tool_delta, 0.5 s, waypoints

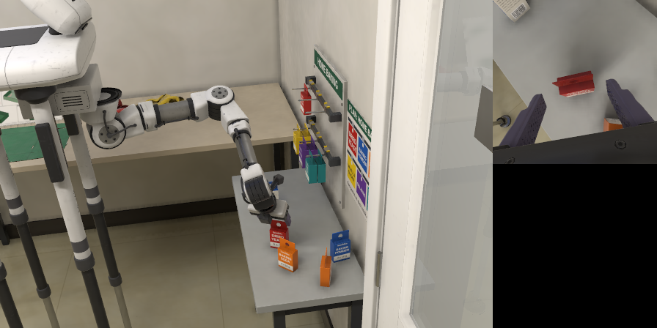R 26 965 1374, 21 83 52, 92 0 -38, 74. Base. Camera 1093, -3 48 87, 100 7 0

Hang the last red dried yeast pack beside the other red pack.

R484500571500500500500 B500500500
